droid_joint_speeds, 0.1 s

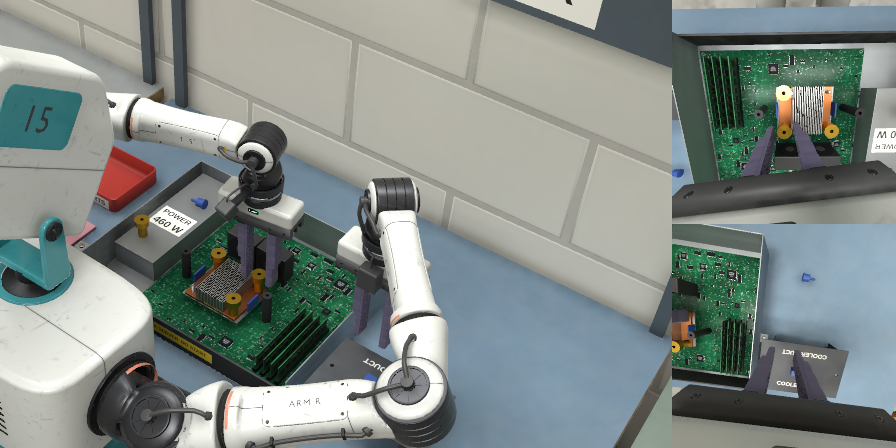R joints 124 59 -106 103 -70 99 -138, 428 -306 100, 0 0 -100, 3 -100 0, 34. L joints 107 -2 -94 71 -73 91 -98, 455 -68 53, 0 0 -100, -16 99 0, 34. Torso joints 217. Base. Camera -529 -819 1265, 64 40 -66, 58 -81 7

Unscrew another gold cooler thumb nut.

[0.00, 0.00, 0.00, 0.00, 0.00, 0.00, 0.00, 0.73, -0.11, 0.02, 0.16, 0.03, -0.16, 0.09, -1.96, 0.73, 0.000, 0.000, 0.000, 0.00]
